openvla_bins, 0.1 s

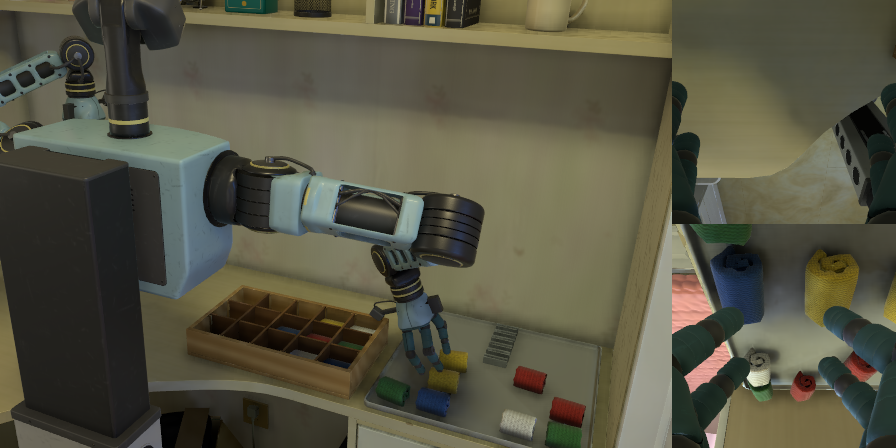R 188 258 1289, 36 91 20, 37 -33 87, 47, tips 19 -32 131, 19 31 131, -19 31 131, -19 -31 131. L -540 -147 1455, -3 93 37, 92 17 -36, 112, tips 19 66 131, 19 -66 131, -19 -66 131, -19 66 131. Base. Camera 808, 3 -93 -37

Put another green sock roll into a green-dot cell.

145 133 118 128 128 128 108 128 128 128 128 128 128 128 128 128 128 128 128 128 128 128 128 128 128 255 128 128 128 128 128 128 128 128 128 128 128 128 128 128 128
